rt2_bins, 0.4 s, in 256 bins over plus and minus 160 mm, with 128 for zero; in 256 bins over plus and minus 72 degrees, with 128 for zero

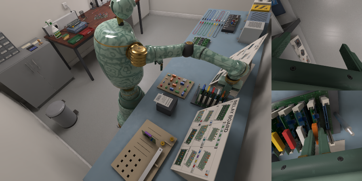R 464 -584 946, -1 -1 -100, 52 -86 0, 9. L 398 105 706, 0 0 -100, 0 100 0, 110. Base. Camera -166 -869 1697, 16 62 -77, 89 -42 -15

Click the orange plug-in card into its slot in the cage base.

0 128 128 128 128 128 128 200 128 128 128 128 128 128 0 128 128 128
